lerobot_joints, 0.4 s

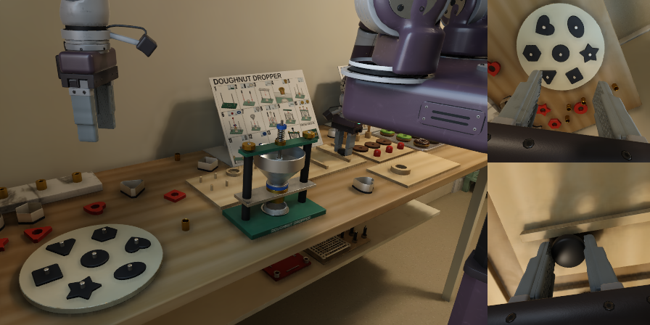R joints 30 64 37 63 1 16 69, 408 -389 35, 0 0 -100, 98 -18 0, 36. L joints 40 33 24 81 0 42 1, 404 475 290, 0 0 -100, -65 76 0, 60. Torso joints 881. Base. Camera -169 740 480, 63 -68 -38, -72 -69 3
{"right_j1.pos": 30.3, "right_j2.pos": 63.8, "right_j3.pos": 37.1, "right_j4.pos": 63.2, "right_j5.pos": 1.2, "right_j6.pos": 15.7, "right_j7.pos": 68.7, "right_grip.pos": 38, "left_j1.pos": 39.8, "left_j2.pos": 33.3, "left_j3.pos": 24.1, "left_j4.pos": 80.9, "left_j5.pos": -0.3, "left_j6.pos": 41.7, "left_j7.pos": 0.6, "left_grip.pos": 64, "t1.pos": 880.9, "forward.pos": 0.0, "left.pos": 0.0, "turn_left.pos": 0.0}

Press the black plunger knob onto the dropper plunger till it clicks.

{"right_j1.pos": 29.5, "right_j2.pos": 57.6, "right_j3.pos": 38.9, "right_j4.pos": 68.2, "right_j5.pos": 1.1, "right_j6.pos": 15.1, "right_j7.pos": 68.8, "right_grip.pos": 28, "left_j1.pos": 39.9, "left_j2.pos": 33.2, "left_j3.pos": 24.1, "left_j4.pos": 80.9, "left_j5.pos": -0.3, "left_j6.pos": 41.6, "left_j7.pos": 0.5, "left_grip.pos": 64, "t1.pos": 880.9, "forward.pos": 0.0, "left.pos": 0.0, "turn_left.pos": 0.0}
